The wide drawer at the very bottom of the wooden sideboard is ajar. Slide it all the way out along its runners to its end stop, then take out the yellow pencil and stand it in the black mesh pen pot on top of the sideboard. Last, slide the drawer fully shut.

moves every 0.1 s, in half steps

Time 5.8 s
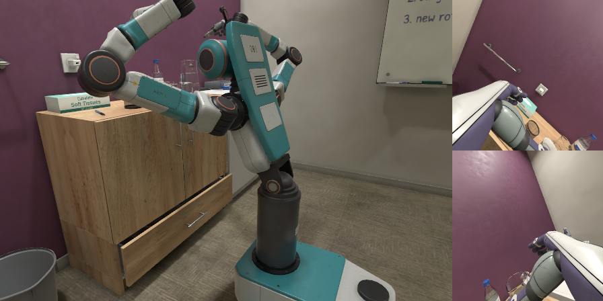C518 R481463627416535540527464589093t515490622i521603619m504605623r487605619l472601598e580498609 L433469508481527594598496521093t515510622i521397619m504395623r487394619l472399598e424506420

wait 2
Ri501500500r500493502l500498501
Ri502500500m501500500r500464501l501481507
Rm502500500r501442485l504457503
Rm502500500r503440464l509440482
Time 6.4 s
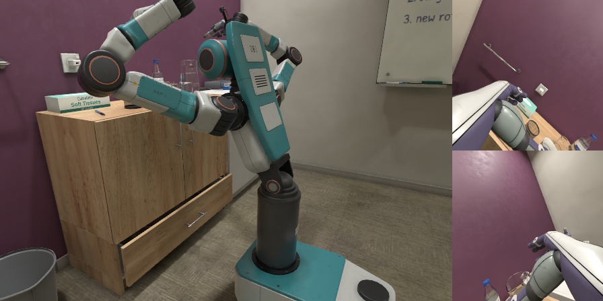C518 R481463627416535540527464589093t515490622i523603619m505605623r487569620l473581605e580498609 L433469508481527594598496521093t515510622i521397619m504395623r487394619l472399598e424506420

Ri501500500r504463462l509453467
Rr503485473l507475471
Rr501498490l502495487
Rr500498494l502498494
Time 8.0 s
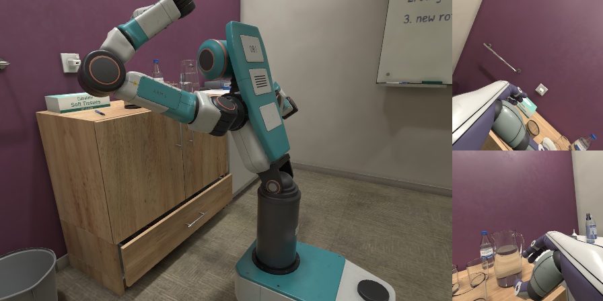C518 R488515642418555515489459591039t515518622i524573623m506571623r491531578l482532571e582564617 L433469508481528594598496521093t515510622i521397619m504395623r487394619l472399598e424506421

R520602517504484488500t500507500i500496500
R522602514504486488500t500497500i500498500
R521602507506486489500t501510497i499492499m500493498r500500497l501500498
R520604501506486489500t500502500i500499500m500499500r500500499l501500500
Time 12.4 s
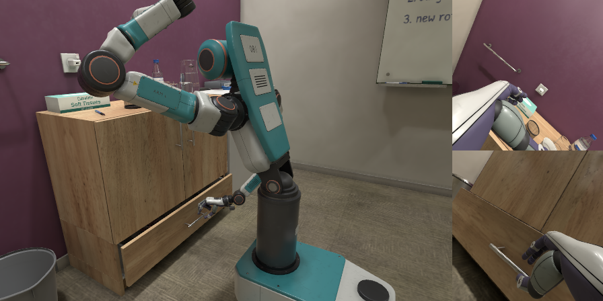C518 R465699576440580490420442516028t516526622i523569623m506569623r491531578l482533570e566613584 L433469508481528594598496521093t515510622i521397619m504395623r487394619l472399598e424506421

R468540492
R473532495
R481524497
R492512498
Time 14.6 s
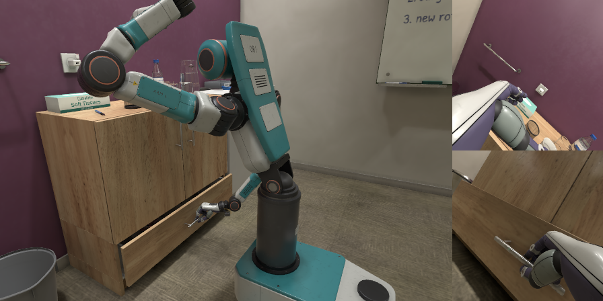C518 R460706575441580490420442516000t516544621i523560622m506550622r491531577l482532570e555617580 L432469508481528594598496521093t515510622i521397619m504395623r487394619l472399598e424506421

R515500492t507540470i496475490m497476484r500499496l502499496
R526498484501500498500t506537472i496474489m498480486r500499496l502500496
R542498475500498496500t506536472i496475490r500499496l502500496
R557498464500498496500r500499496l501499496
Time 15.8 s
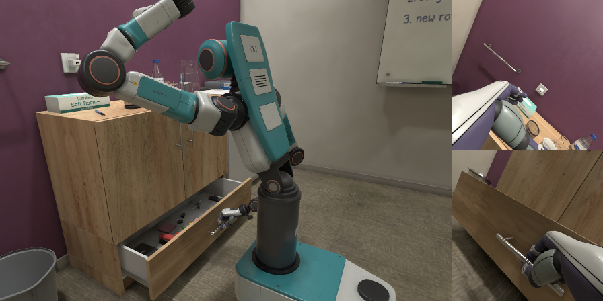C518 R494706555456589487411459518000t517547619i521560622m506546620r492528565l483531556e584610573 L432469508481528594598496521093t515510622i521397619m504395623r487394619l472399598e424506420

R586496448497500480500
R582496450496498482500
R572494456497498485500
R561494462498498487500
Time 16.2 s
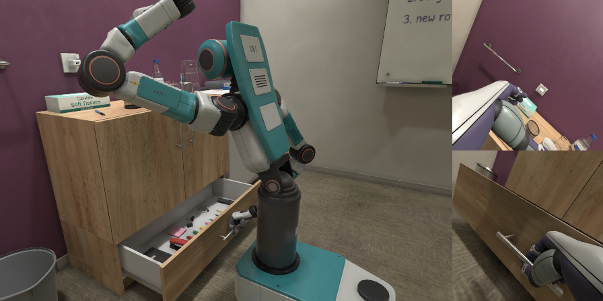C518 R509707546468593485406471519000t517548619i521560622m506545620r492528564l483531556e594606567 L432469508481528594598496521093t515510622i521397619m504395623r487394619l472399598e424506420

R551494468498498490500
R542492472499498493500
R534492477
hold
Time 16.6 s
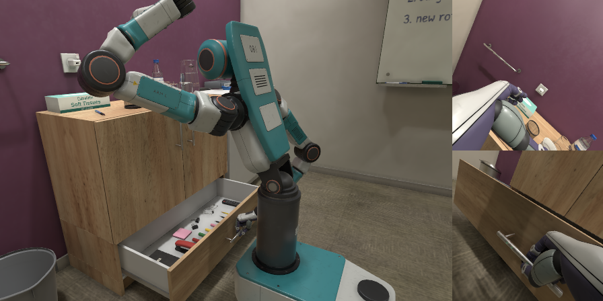C518 R516707542472595484405475519000t517548619i521560622m506545620r492528564l483531556e599604564 L432469508481528594598496521093t515510622i521397619m504395623r487394619l472399598e424506420

R514492489
hold
L501500498
R514492491
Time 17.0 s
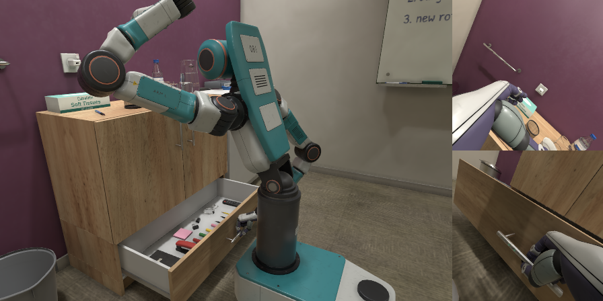C518 R517707542472595484405475519000t518548619i521560622m506545620r492528564l483531556e599604563 L433470508481528594598496521093t515510622i521397619m504395623r487394619l472399598e424506421

R517492489
R521492486 L501498498
R524492483
R524492483
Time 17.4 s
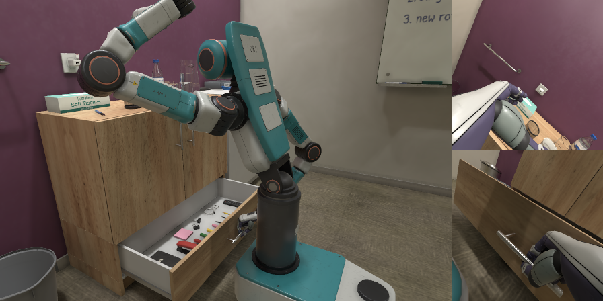C518 R518707541472595484405475519000t518548619i521560622m505545620r492528564l483531556e599603563 L432469508481528594598496521093t515510622i521397619m504395623r487394619l472399598e424506420

R523492485
R523492485
R524492483
R524492483
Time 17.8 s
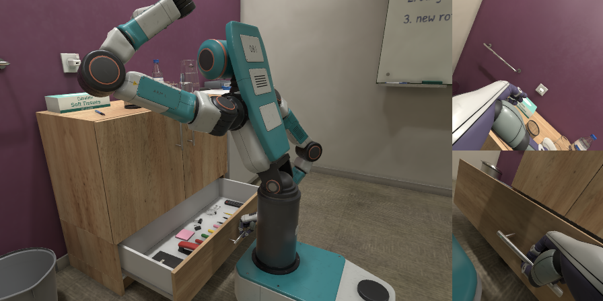C518 R520707540472595484405475519000t518548619i521560622m505545620r492528564l483531556e600603563 L432469508481528594598496521093t515510622i521397619m504395623r487394619l472399598e424506421

R524492483
R523492485
R524492483e512488502
R531492480e513488500
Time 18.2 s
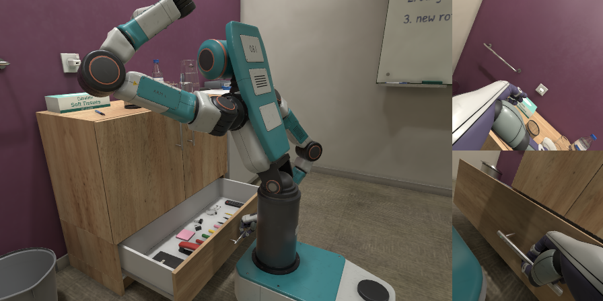C518 R521707540471595485405474519000t518550618i521562623m506546620r492528564l483531556e600602563 L433469507481527594598496521093t515510622i521397619m504395623r487394619l472399598e424506420

R500498500500500500500e502500496 L500498500
hold
Rt505531476m498485490
hold
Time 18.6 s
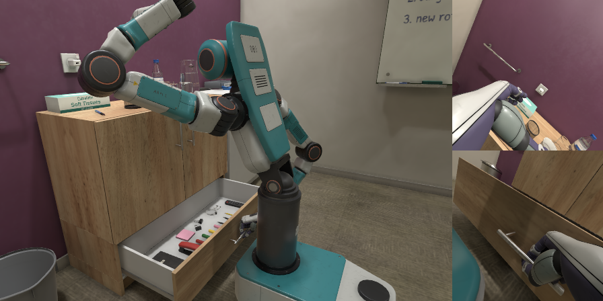C518 R521708540472595484405475519000t518552617i521560622m505542619r492528564l483531556e600603563 L433469508481528594598496521093t515510622i521397619m504395623r487394619l472399598e424506420

hold
Rt504531475m498485489
R500500500500500500500
L500500500
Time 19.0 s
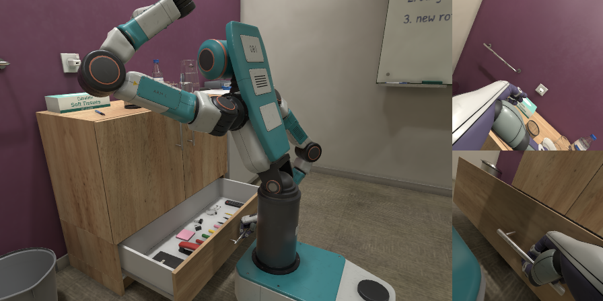C518 R520708540472595484405475519000t518552617i521560622m505539617r492528564l483531556e599603563 L432469508481528594598496521093t515510622i521397619m504395623r487394619l472399598e424506421

Ri498475490m498488491
hold
R500498500
Rt505530476
Ri496474489m499490492
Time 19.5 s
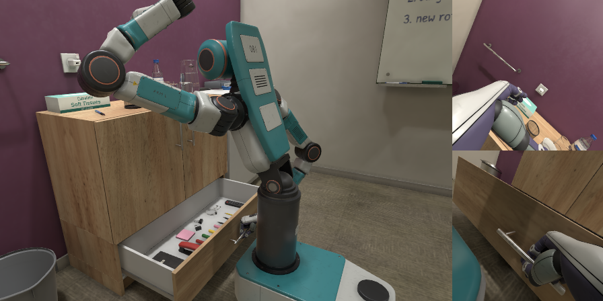C518 R520709540472595484405475520000t518553616i523560622m505539617r492528564l483531556e599603563 L432470508481528594598496521093t515510622i521397619m504395623r487394619l472399598e424507421

R500498500t504529476i496475490m499490493
Rt503522483i497482493m499493495
Rt500507495i499495499m500498499r500500499
Rt499497499i501502500m500501500r500500499
Rt499497499i501503501r499500500
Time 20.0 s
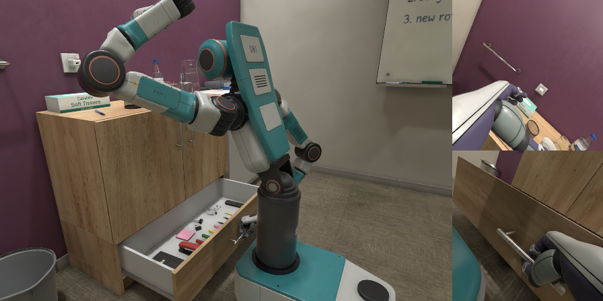C518 R520709540472595484405475520000t518552616i523561623m505539617r492528564l483531556e599604563 L432470508481528594598496521093t515510622i521397619m504395623r487394619l472399598e424506421

Ri501502500m500501499r499500500
R501498498t499498500i500502500m500501500r500500499
Rt499496500i500503500m500504500r500500499
Rt498488503i500507500m501514503r500500503l500500502 L500498500
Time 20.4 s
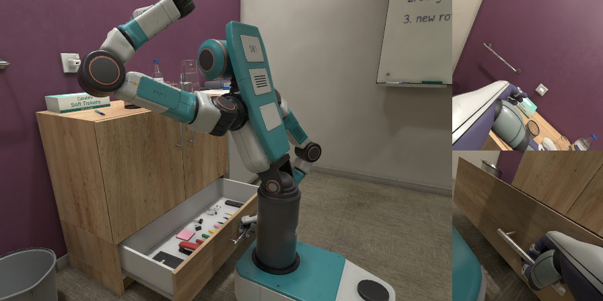C518 R520709540472595484405475519000t518549615i524564623m505541616r492528565l483531556e599603563 L432470508481528594598496521093t515510622i521397619m504395623r487394619l472399598e424507421

Rt497482505i500510500m501526505l500500507
Rt496482505i500507500m501522505r500502509l500500510
Rt497487503i500503499m501518504l500499508
Rt499493502i500499500m501518504l500501507
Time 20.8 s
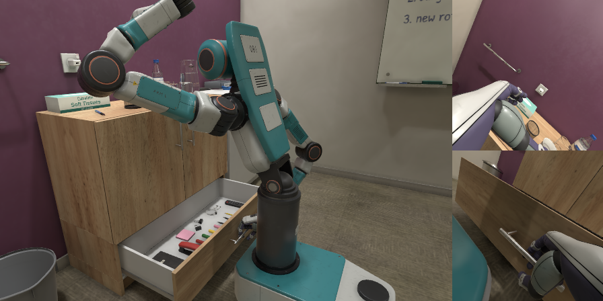C518 R522708539472595484405475519019t515530620i524573623m506557620r492530570l482531564e600603563 L432469508481527594598496521093t515510622i521397619m504395623r487394619l472399598e424506421

R491496504i500498500m501519504r499501505l500502505
R493476505t500499501i500497500m500519503r499502506l500502504
R494454508i500497500m500518503r499502507
R495438513501500503500r500501504l501501502
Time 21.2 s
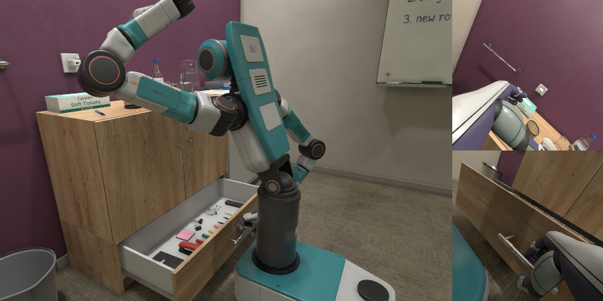C518 R523704539473595484405476519027t515527621i524572623m507567623r491532577l481532569e603600562 L432469508481528594598496521093t515510622i521397619m504395623r487394619l472399598e424506421

R496426516t500501500i500496499m499513501r500500501
R496414521
R496406525i500498500r500499499l500500501
R492406528m499508500 L499500502
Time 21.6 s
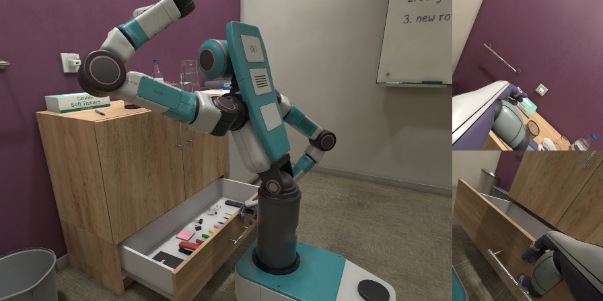C518 R524687541472595484405475518027t515528621i524568623m507573623r491532579l482533570e614588559 L433469507481527594598496521093t515510622i521397619m504395623r487394619l472399598e424506420

R489412526m499504500 L499500502
R488428519m500501501
R487444511m500495500
R493468505m500492500
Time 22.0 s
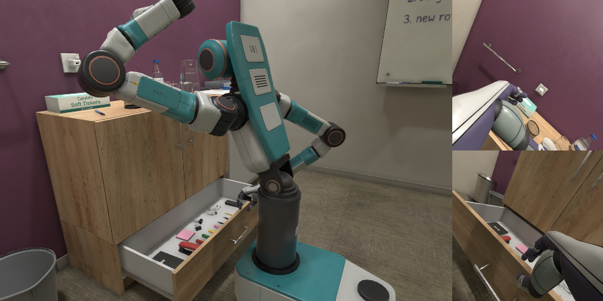C518 R521671546472595485405475519028t515528621i524567623m506575624r491531579l482532571e620580550 L432470508481528594598496521093t515510622i521397619m504395623r487394619l472399598e424507421

Rm500493499
hold
R501500498m500498500
Rm500499500
Rt500496501i499506500m500496498
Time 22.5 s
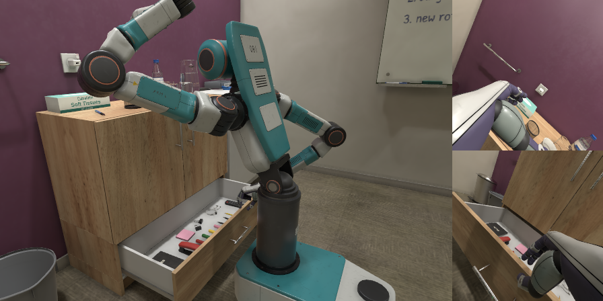C518 R521669546471595485405474519024t515528621i524567623m506567623r491531579l482532571e621579549 L432469508481528594598496521093t515510622i521397619m504395623r487394619l472399598e424507421

Rt500485503i498518500m499488493
Rt500472502i497529498m499479481
Rt500468499i494529495m500474469
Rt500476498m501485476
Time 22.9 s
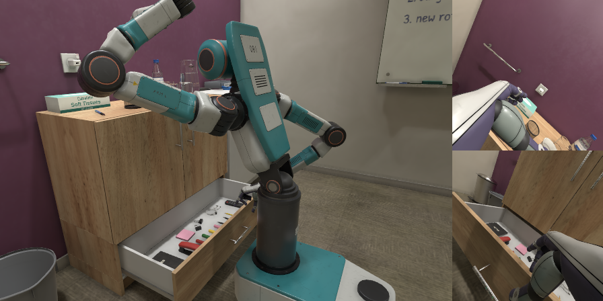C518 R521669546471595485405474519053t515502624i520595622m505545604r491531579l482532571e621579549 L432469508481528594598496521093t515510622i521397619m504395623r487394619l472399598e424507421

Ri495508497m501492487
Rm501497493
hold
R501498503500502500500t501502499i500499500
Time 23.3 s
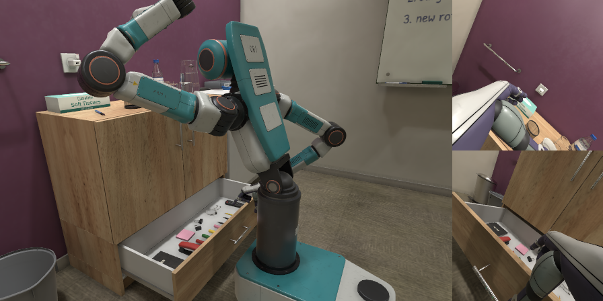C518 R521669546471595485405474519065t514490622i515603619m506537588r491531579l482532571e621579549 L432469508481528594598496521093t515510622i521397619m504395623r487394619l472399598e424507421

R501492512498506504500t501506500i500496502
R499486524496512507500t501509500i500493502
R499484536493520510500t500510500i500491503
R499480545492526512500t500509499i500492502e501482550
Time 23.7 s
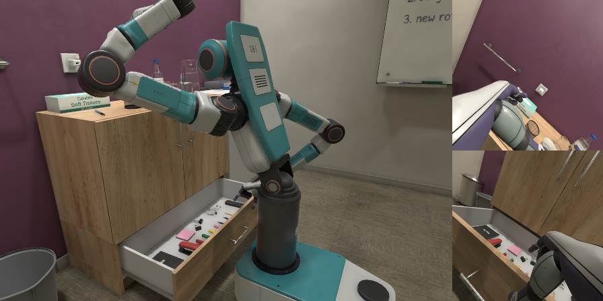C518 R521666552464592485410470531050t515500622i516595621m506537587r491531579l482532571e621577555 L432469508481527594598496521093t515510622i521397619m504395623r487394619l472399598e424507421

R498478551492530512500t499510493i499493499e500484538
R496478552492532512500t500511487i500491492e503490506
R493478553494534512500t500509487i500490487e504500479
R490482554494534511500t501509490i501490485e504508457
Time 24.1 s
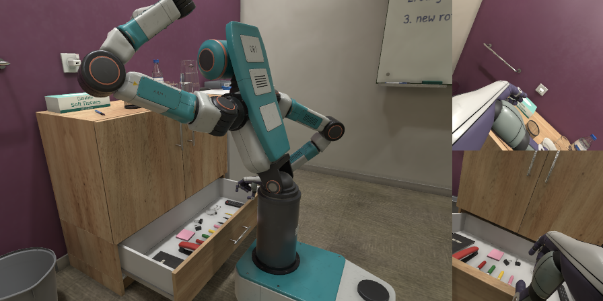C518 R520662563454588489422466552033t516512611i515584615m506537587r491531579l482532571e622575558 L432469508481527594598496521093t515510622i521397619m504395623r487394619l472399598e424507421

R487486552494534508500t501509494i501491490e501518433
R483488550494536508500t502510496i502490496e493530413
R483494550495536506500t501510498i501490499e482540409
R481500549495536506500t501508499i501495500e476542433
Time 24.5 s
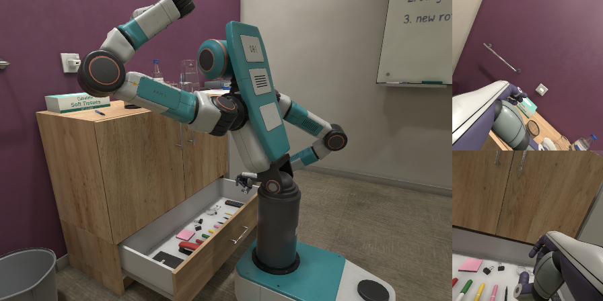C518 R516660576446584499443465574012t517526604i517570605m506537587r491531579l482532571e620581541 L432470508481528594598496521093t515510622i521397619m504395623r487394619l472399598e424507421

R481508546495536504500t500503500i500495500e474542468
R481516546496536500500i501496500e474542498
R480524544493536496500e470544518
R479534541492534494500t500502499
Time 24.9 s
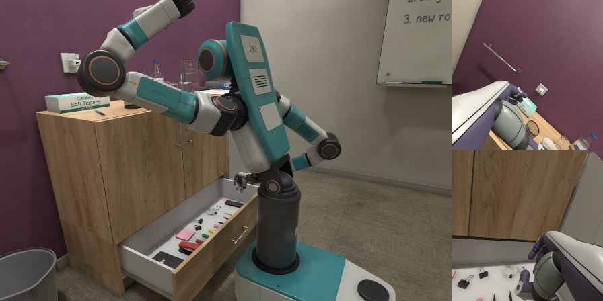C518 R511664587448585510466469589009t517527604i518566605m506537587r491531579l482532571e614590539 L432469508481528594598496521093t515510622i521397619m504395623r487394619l472399598e424507421

R482540538492534489500t500501499i500497499m500500499r500500499l501500500
R483544536491534486500t501505498i501494497m500499496r500499496l501499498
R482546534489532486500t500501500i499500499m499500500r500500499l501500500
R483548532489532486500i499502501m500500501l500500501
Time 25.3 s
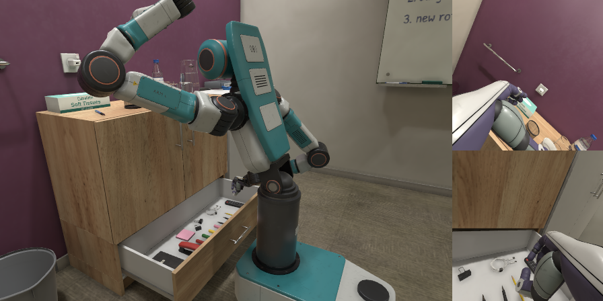C518 R508673594458590515484477596003t518531603i519562604m506536585r491531577l482532569e604602543 L432469508481528594598496521093t515510622i521397619m504395623r487394619l472399598e424507421

R485550533488530485500
R485550533488530485500
R486550531488530485500
R487552529488530485500
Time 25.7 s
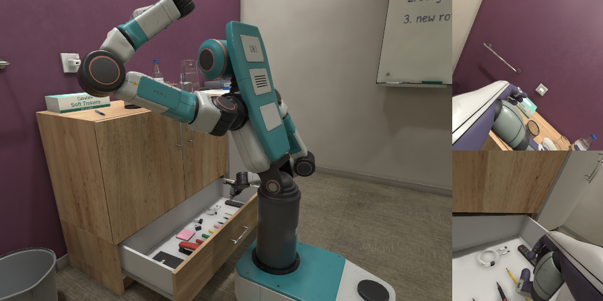C518 R505687602474596514508488599005t517530604i518565605m507536587r491531578l482532570e590613544 L432469508481528594598496521093t515510622i521397619m504395623r487394619l472399598e424507421

R489552530488532485500
R489552530488530485500
R489552530486530484500
R489552530486530484500
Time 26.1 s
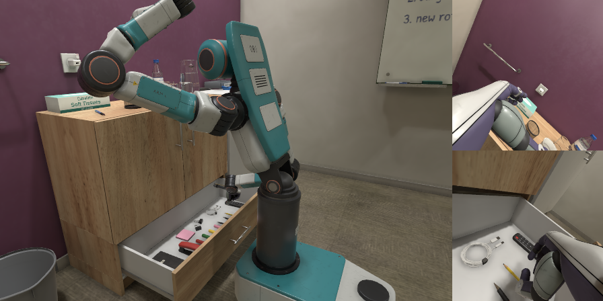C518 R503697608486599509528495596005t517530604i518565605m507536587r491531578l482532570e573621546 L432469508481528594598496521093t515510622i521397619m504395623r487394619l472399598e424507421

R490550528488530485500
R492548528488528485500
R494552520490522488500
R496556512493514492500
